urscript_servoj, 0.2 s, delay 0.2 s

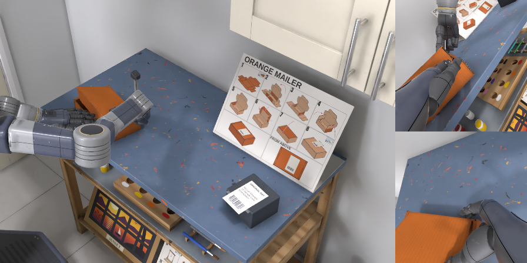R joints 47 88 -108 73 128 -41 40, 576 -138 868, -24 79 -56, 87 -9 -49, 93, tips 16 -7 124, 23 100 126, 6 100 125, -10 40 66, -21 39 60. L joints 28 25 -95 115 -15 -73 50, 388 -72 815, 28 -14 -95, -85 42 -31, 28, tips 56 -104 74, 27 -143 97, 4 -150 105, -18 -145 97, -40 -123 85. Torso joints 507. Base. Camera -169 -1323 2039, 50 54 -68, 74 -67 0
servoj([0.8270, 1.5339, -1.8774, 1.2817, 2.2326, -0.7213, 0.6990]) # right
rq_move(9) # right
set_thumb([0.016, -0.007, 0.124]) # right
set_index([0.023, 0.100, 0.126]) # right
set_middle([0.006, 0.100, 0.125]) # right
set_ring([-0.010, 0.040, 0.066]) # right
set_little([-0.021, 0.039, 0.060]) # right
servoj([0.4898, 0.4367, -1.6540, 2.0019, -0.2678, -1.2799, 0.8651]) # left
rq_move(181) # left
set_thumb([0.056, -0.104, 0.074]) # left
set_index([0.027, -0.143, 0.097]) # left
set_middle([0.004, -0.150, 0.105]) # left
set_ring([-0.018, -0.145, 0.097]) # left
set_little([-0.040, -0.123, 0.085]) # left
set_torso([0.507])
set_base([0.000, 0.000, 0.0000])

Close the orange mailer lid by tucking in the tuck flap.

servoj([0.8694, 1.5462, -1.9216, 1.3806, 2.2002, -0.5765, 0.6816]) # right
rq_move(49) # right
set_thumb([0.013, -0.005, 0.124]) # right
set_middle([0.004, 0.093, 0.126]) # right
servoj([0.4698, 0.4313, -1.6329, 1.9891, -0.2460, -1.3096, 0.8600]) # left
rq_move(179) # left
set_index([0.027, -0.144, 0.096]) # left
set_middle([0.002, -0.151, 0.104]) # left
set_ring([-0.018, -0.145, 0.098]) # left
set_torso([0.505])
set_base([0.000, 0.000, -0.0002])
